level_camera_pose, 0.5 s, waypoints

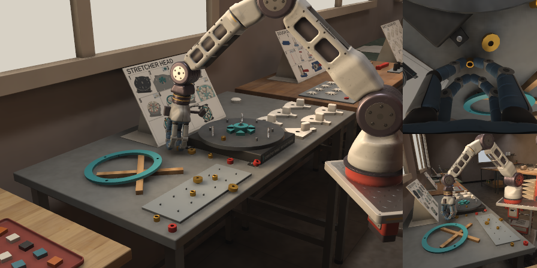R -101 559 1441, -17 98 -5, 29 0 -96, 10, tips 18 -12 146, 18 14 146, -18 6 146, -18 -5 146. Base. Camera 584, -1 34 94, 100 2 0
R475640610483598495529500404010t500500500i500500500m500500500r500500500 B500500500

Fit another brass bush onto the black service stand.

R475633611483598495529500404000t500508497i500487495m500486493r500515493
